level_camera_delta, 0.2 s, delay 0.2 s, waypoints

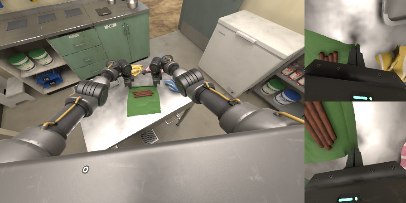R 25 682 543, 0 100 0, -13 0 99, 2. L -176 682 526, 0 100 1, -12 -1 99, 2. Base. Head -7 60. Camera 1535, 0 87 50, 100 0 0

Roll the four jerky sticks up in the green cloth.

R501497499500501500499 L500498497499499500499 B500500499 E501500
